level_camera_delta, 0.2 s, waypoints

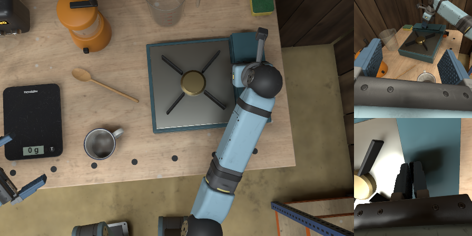R 185 912 242, -10 90 42, 99 7 9, 7. L -292 673 -4, 84 7 54, 48 37 -79, 94. Camera 1030, 1 99 12, 100 -1 0

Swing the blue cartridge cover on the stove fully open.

R521484502497500530493 L500500500
